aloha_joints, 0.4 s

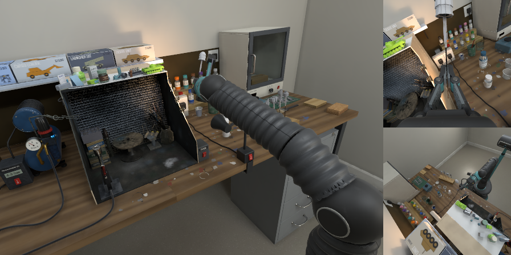R joints 43 -4 81 -38 33 -124, 441 -458 284, 44 -86 -24, -88 -37 -30, 0. Torso joints 140. Camera 232 297 520, 27 -84 -46, -96 -27 -8
[0.745, -0.065, 1.418, -0.658, 0.580, -2.164, 0.00, 0.140]

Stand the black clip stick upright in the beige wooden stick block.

[0.974, -0.087, 1.523, -0.837, 0.259, -2.062, 0.00, 0.140]
